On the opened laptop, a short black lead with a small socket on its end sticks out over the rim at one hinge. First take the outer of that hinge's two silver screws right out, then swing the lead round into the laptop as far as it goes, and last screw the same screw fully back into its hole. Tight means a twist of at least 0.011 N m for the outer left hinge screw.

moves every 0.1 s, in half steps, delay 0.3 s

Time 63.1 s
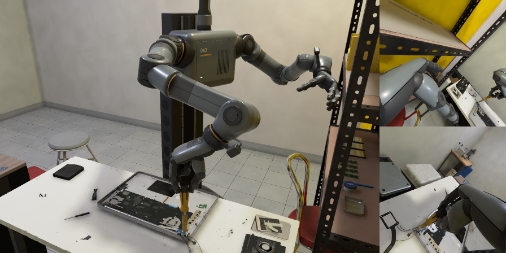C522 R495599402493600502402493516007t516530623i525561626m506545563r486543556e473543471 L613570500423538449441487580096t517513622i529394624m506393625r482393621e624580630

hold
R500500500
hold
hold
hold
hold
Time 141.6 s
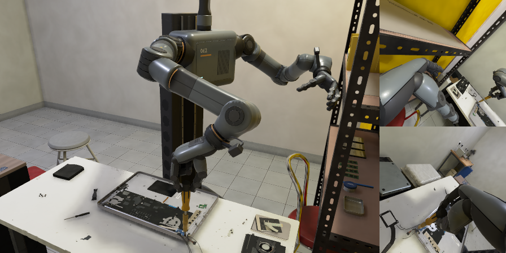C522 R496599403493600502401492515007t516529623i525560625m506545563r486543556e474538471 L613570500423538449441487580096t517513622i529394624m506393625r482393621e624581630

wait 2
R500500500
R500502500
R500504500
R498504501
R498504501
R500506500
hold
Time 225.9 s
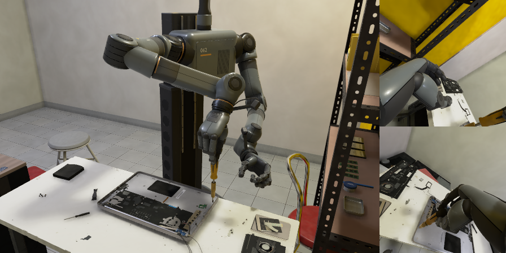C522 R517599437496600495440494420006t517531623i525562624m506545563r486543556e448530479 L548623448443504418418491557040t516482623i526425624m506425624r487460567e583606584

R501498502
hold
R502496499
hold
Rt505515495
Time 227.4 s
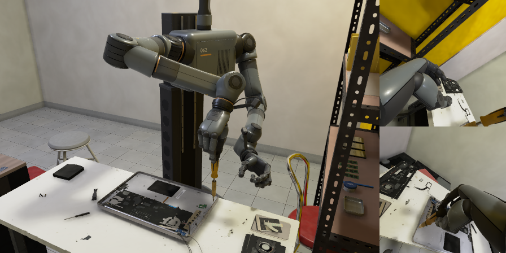C522 R517598438496600495440494420006t518531623i525563624m506545563r486543556e448529479 L548623448443504418418491557040t516482623i526425624m506425624r487460567e583606584

R495484498500492500500
R495486493500484500500
R494490489500478500500
R495492487500470500500
R495492487500466500500
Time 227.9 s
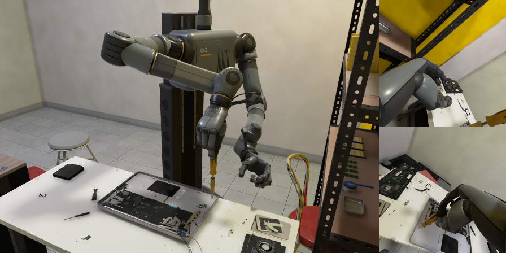C522 R516595437497600495444494417006t518531623i525563624m506545563r486543556e445528480 L548623448443504418418491557040t516482623i526425624m506425624r487460567e583606584

R495494485499464498500
R494496483499464498500
R491496482500462500500
R489496481500462500500
R488496479499464498500
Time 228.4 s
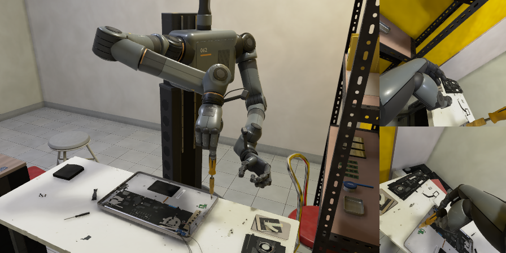C522 R514593433498600494471494405006t518531623i525563624m506545563r486543556e438525485 L548623448443504418418491557040t516482623i526425624m506425624r487460567e583606584

R488498479501464497500
R486498479500464500500
R486498478500464500500
R488498477499464498500
R488498477499464498500
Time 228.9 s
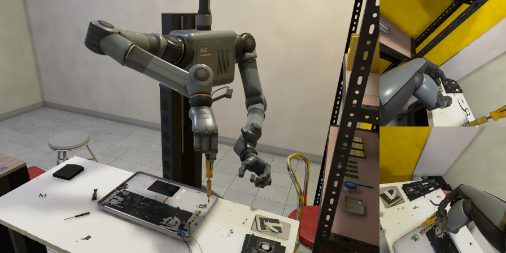C522 R511592427500600494506494400006t518531623i525563624m506545563r486543556e431521492 L548623448443504418418491557040t516482623i526425624m506425624r487460567e583606584

R486498479500464500500
R486498478500464500500
R488500477500462500500
R488500477500462500500t503515495
R486500478500464500500
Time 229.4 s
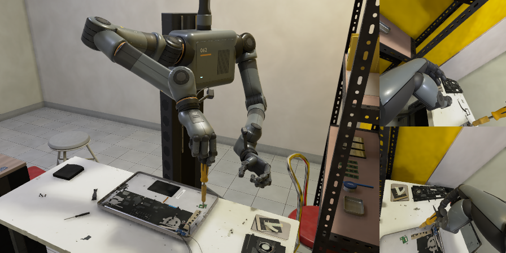C522 R507592421502600495540494408006t518531623i525563624m506545563r486543556e427518497 L548623448443504418418491557040t516482623i526425624m506425624r487460567e583606584

R486500478500464500500
R488500477500462500500
R487502475500462500500
R487502475500464500500
R487502475500464500500
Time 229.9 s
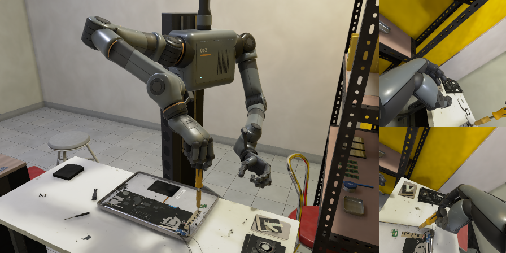C522 R503592414504600496569494428006t517531623i525562624m506545563r486543556e427518497 L548623448443504418418491557040t516482623i526425624m506425624r487460567e583606584

R485502476501462502500
R486502478501462502500e528512471
R488502477500466500500e529512473
R488502477500470500500e529516473
R486506478500476500500e527516475
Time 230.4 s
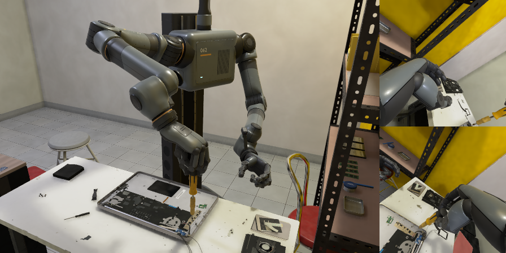C522 R500593408505600498589495456006t517531623i525562624m506545563r486543556e432521491 L548623448443504418418491557040t516482623i526425624m506425624r487460567e583606584

R489508481500482500500
R493508486500488500500
R494508489500492500500
R495506491
R496508495
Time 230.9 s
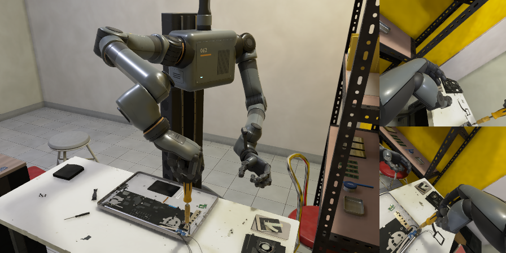C522 R497594402506600499597494478006t517531623i525562624m506545563r486543556e439525484 L548623448443504418418491557040t516482623i526425624m506425624r487460567e583606584

R497506497
R499506498
hold
R500502500
hold
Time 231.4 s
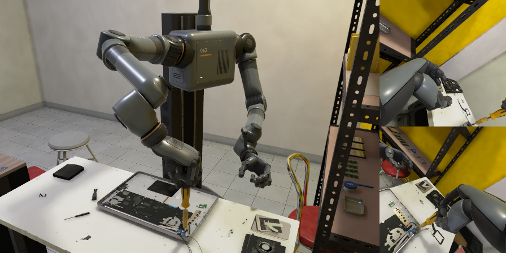C522 R495596400506600499598494480006t517531623i525562624m506545563r486543556e442527482 L548623448443504418418491557040t516482623i526425624m506425624r487460567e583606584

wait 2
R500500500
R499500498
R499502498
hold
R500502500
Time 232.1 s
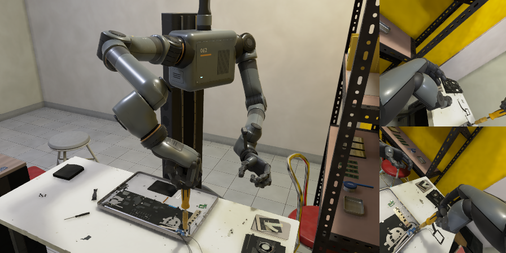C522 R495597400506600499598494480006t517531623i525562624m506545563r486543556e442527482 L548623448443504418418491557040t516482623i526425624m506425624r487460567e583606584

hold
R499500498
R499500498
hold
hold
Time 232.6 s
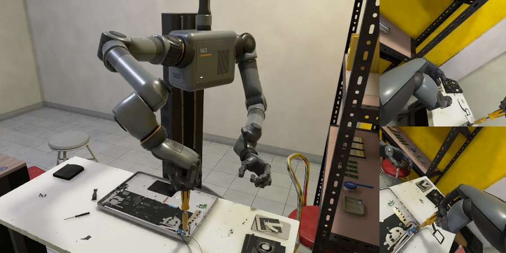C522 R495598399506600499598494480006t517531623i525562624m506545563r486543556e442528482 L548623448443504418418491557040t516482623i526425624m506425624r487460567e583606584

hold
hold
hold
R500500500
hold
R500500500
R500500500
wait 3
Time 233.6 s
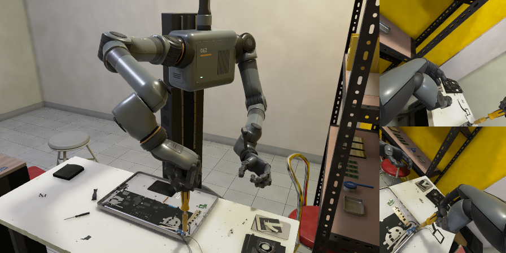C522 R495598399506600499598494480006t517531623i525562624m506545563r486543556e443528482 L548623448443504418418491557040t516482623i526425624m506425624r487460567e583606584

hold
R500500500
hold
hold
R500500500
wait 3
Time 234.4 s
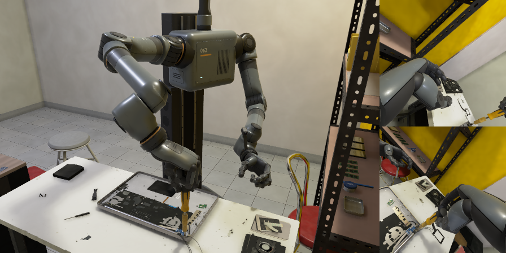C522 R495598399506600499598494480006t517531623i525562624m506545563r486543556e443528482 L548623448443504418418491557040t516482623i526425624m506425624r487460567e583606584

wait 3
R500500500
hold
R500500500
R500500500
R500502500
hold
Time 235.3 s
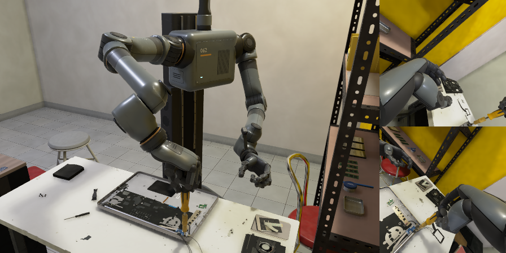C522 R495598399506600499598494480006t517531623i525562624m506545563r486543556e443529481 L548623448443504418418491557040t516482623i526425624m506425624r487460567e583606584

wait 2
R500500500500508500500
R500502500500520500500
R498502501500528500500
R496504501500534500500
R496504501500536500500
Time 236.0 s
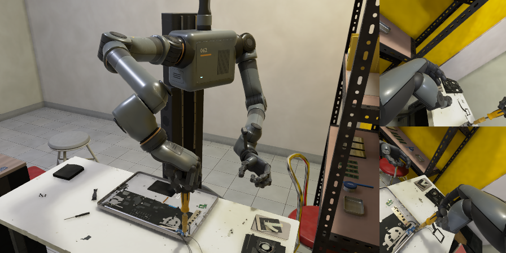C522 R495599399506600499597494478006t517531623i525563624m506545563r486543556e443528482 L548623448443504418418491557040t516482623i526425624m506425624r487460567e583606584

R498504501498534501500
R500504500498530501500
R498504501500530500500
R498504501501532502500
R498504501501532502500
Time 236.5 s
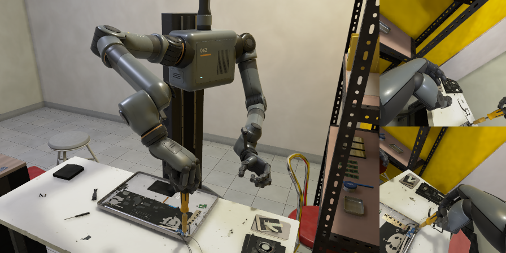C522 R494599398505600497585494447006t517531623i525563624m506545563r486543556e437524486 L548623448443504418418491557040t516482623i526425624m506425624r487460567e583606584

R498504501500534500500
R501504502500536500500
R501504502500538500500
R499504503500540500500
R499504503498536501500
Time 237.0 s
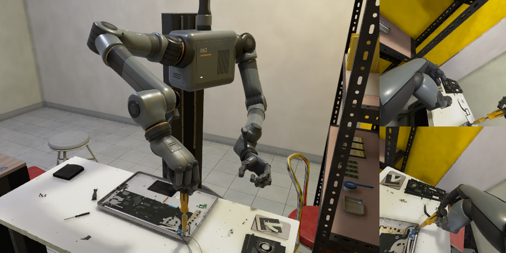C522 R494599398504600496567495426006t517531623i525563624m506545563r486543556e433522490 L548623448443504418418491557040t516482623i526425624m506425624r487460567e583606584

R500504500498530501500
R499504498500518500500
hold
hold
R498504501501518502500
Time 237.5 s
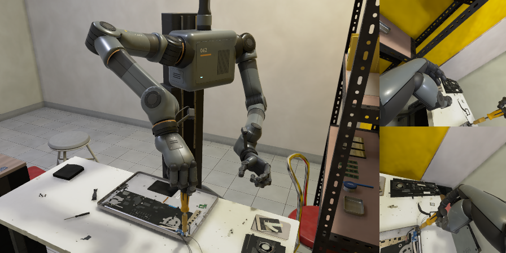C522 R494599399503600494537494407006t517531623i525563624m506545563r486543556e432522491 L548623448443504418418491557040t516482623i526425624m506425624r487460567e583606584

R496504501501540502500
R497504503501564502500e514504486
R499504504501582502500
R501504504499590503500
R501504502499592503500
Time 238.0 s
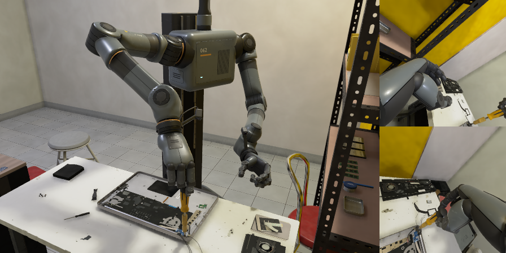C522 R494599399502600495523494403006t517531623i525563624m506545563r486543556e432522491 L548623448443504418418491557040t516482623i526425624m506425624r487460567e583606584

R501504502501592502500e566516453
R501504504501592504500
R503504503501592504500
R505504502501592504500
R505504502501592504500
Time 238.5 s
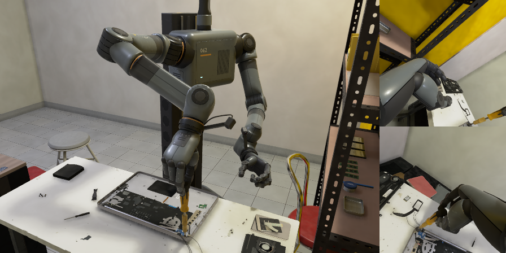C522 R494599401498600495438495422006t517531623i525563624m506545563r486543556e443526482 L548623448443504418418491557040t516482623i526425624m506425624r487460567e583606584

R505504502501590504500e591528474
R503504503501576502500
R503504503501560502500
R501504502503534501500
hold
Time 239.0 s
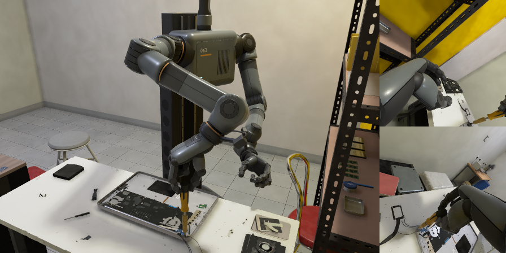C522 R495599401495600498401495487006t517531623i525563624m506545563r486543556e465532473 L548623448443504418418491556040t516482623i526425624m506425624r487460567e583606584

hold
R500500500
R500498500
R500496500
R500494500
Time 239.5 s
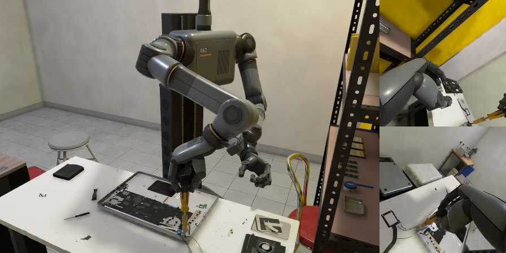C522 R495599402494600500401494515006t517531623i525563624m506545563r486543556e473536471 L548623448443504418418491557040t516482623i526425624m506425624r487460567e583606584

hold
R500494500
hold
hold
R499500503
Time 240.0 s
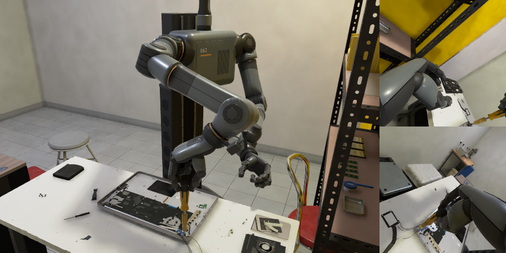C522 R495598402494600501401494515006t517531623i525563624m506545563r486543556e473535471 L548623448443504418418491557040t516482623i526425624m506425624r487460567e583606584

hold
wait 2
R500498500
R500496500500496500500
R500496500500474500500
R498496501500448500500e446474511
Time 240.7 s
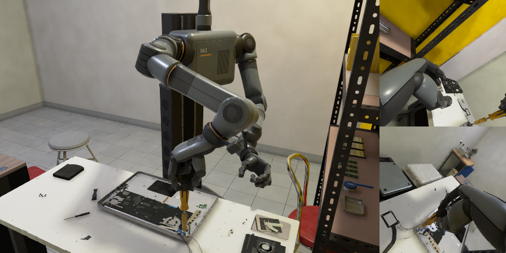C522 R495598402494600501401494515006t517531623i525563624m506545563r486543556e473535471 L548623448443504418418491557040t516482623i526425624m506425624r487460567e583606584

R496498499499422498500
R496498499501404497500
R496500499502398499500
R497500497499396498500
R499500496499396498500e414470550
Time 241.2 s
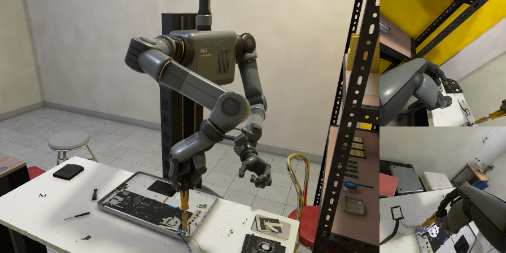C522 R495597401494600498403494478006t517531623i525563624m506545563r486543556e463531473 L548623448443504418418491557040t516482623i526425624m506425624r487460567e583606584

R499498496501396497500
R501498496501396497500
R499500496501398497500
R501498496499410498500
R500496494499424496500
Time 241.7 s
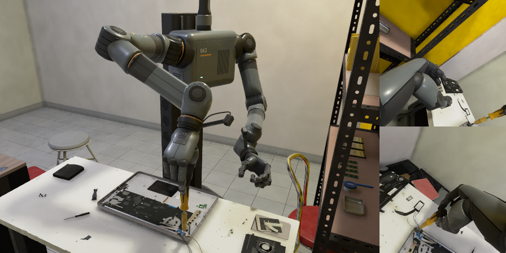C522 R494597400498600495463495407006t517531623i525563624m506545563r486543556e440524485 L548623448443504418418491557040t516482623i526425624m506425624r487460567e583606584

R501498496501432497500
R501498496499438498500
R501498496499444498500
R499498496500446500500
R502498499501446502500
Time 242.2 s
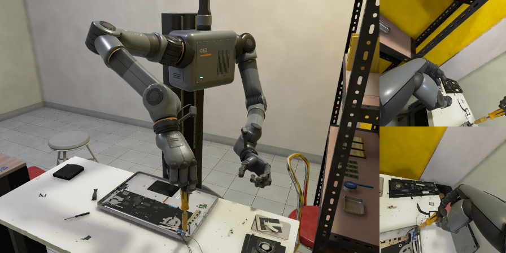C522 R494597399502600496542495409006t517531623i525563624m506545563r486543556e432521491 L548623448443504418418491557040t516482623i526425624m506425624r487460567e583606584

R503500501500444500500
R504500501500440500500
R505498502500440500500e536516470
R506498504502446499500
R505496502502460499500
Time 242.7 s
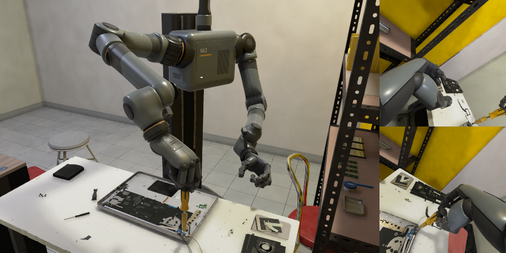C522 R494597398504600497582495442006t517531623i525563624m506545563r486543556e436523488 L548623448443504418418491557040t516482623i526425624m506425624r487460567e583606584

R501500502500480500500
hold
hold
hold
R500500500
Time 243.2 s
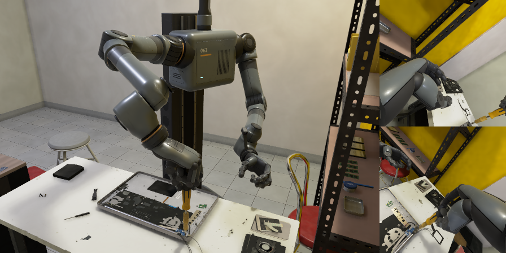C522 R496597399506600499598494480006t517531623i525563624m506545563r486543556e443527481 L548623448443504418418491557040t516482623i526425624m506425624r487460567e583606584

hold
hold
R499500503
R499502503
R498504501
R500504500
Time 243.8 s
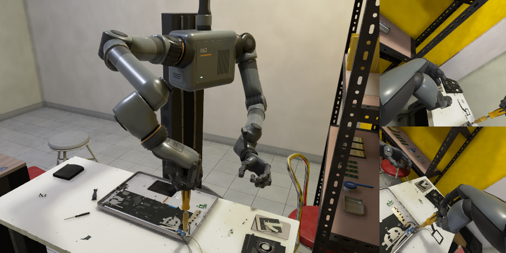C522 R496597399506600499598494480006t517531623i525563624m506545563r486543556e443527481 L548623448443504418418491557040t516482623i526425624m506425624r487460567e583606584

R500504500
R500504500
hold
hold
hold
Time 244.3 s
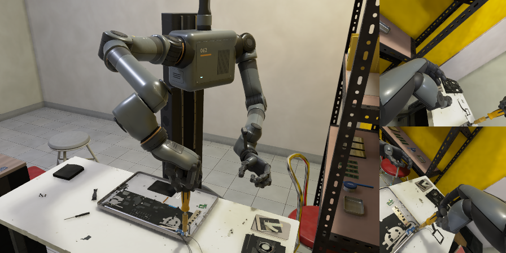C522 R495598399506600499598494480006t517531623i525563624m506545563r486543556e443528481 L548623448443504418418491557040t516482623i526425624m506425624r487460567e583606584

hold
R501500502
R501502502t503515495
hold
R500502500
R500504500
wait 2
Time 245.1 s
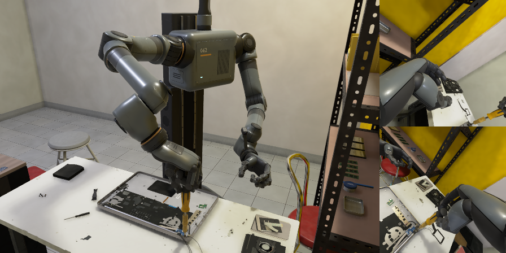C522 R496599399506600499598494480006t517531623i525562624m506545563r486543556e443528481 L548623448443504418418491557040t516482623i526425624m506425624r487460567e583606584

R498504501500514500500
R497504499500530500500
R496504499501542502500
R496506499501548502500
R497504499500548500500
R498506501500548500500
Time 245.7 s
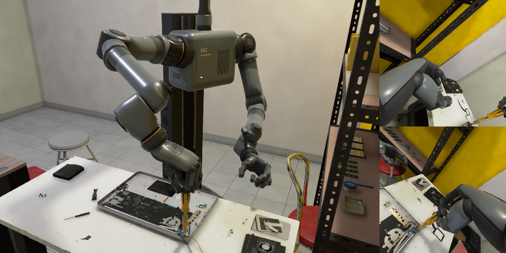C522 R495599399506600498595494470006t516531622i525563624m506545563r486543556e441526483 L548623448443504418418491557040t516482623i526425624m506425624r487460567e583606584

R498506501498548501500
R499504503498550501500
R501504504500552500500
R501506504500552500500
R501506504500556500500
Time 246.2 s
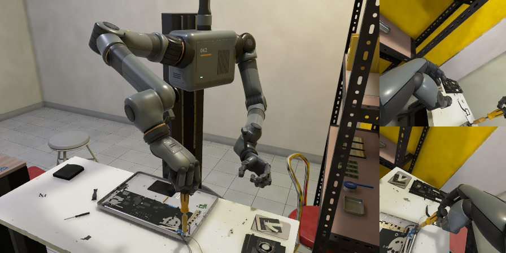C522 R494599398504600496572495431006t516531622i525562624m506545563r486543556e435522489 L548623448443504418418491557040t516482623i526425624m506425624r487460567e583606584

R501506504500566500500
R501506502498574501500
R501506502498588501500e527506475
R501506502500600500500
R501506504499604503500
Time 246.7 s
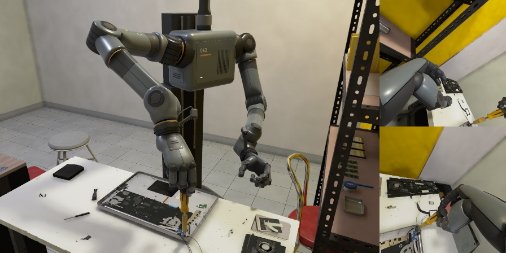C522 R494599399501600495527495404006t516531622i525563624m506545563r486543556e433522490 L548623448443504418418491557040t516482623i526425624m506425624r487460567e583606584

R501506504499606503500
R501506504501606502500e588518450
R501506504501606504500
R503506503501606504500
R506506504501602502500
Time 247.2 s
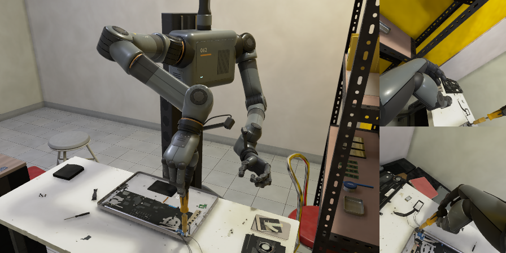C522 R494599400498600495441494420006t516531622i525563624m506545563r486543556e445525481 L548623448443504418418491556040t516482623i526425624m506425624r487460567e583606584

R506506504501586502500
R503506503501564504500
R501506502501536502500
hold
hold
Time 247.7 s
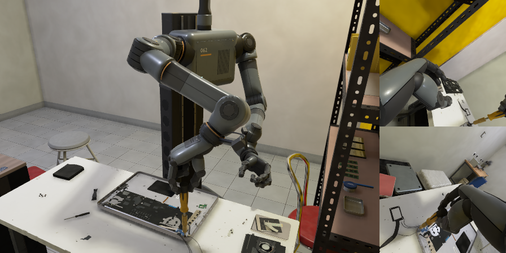C522 R495599401495600499400495500006t516531622i525563624m506545563r486543556e469532472 L548623448443504418418491556040t516482623i526425624m506425624r487460567e583606584

hold
hold
R502498499e503492501
R502492499500496500500t505514496i499485495
R500492500500474500500
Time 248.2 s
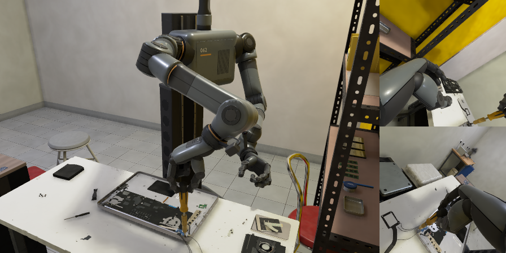C522 R495599401494600500401495516006t516531622i525563624m506545563r486543556e474535471 L548623448443504418418491557040t516482623i526425624m506425624r487460567e583606584

R498492501500446500500
R496492499502422499500
R497494499502404499500
R499498498499396498500e405466536
R499500498499396498500
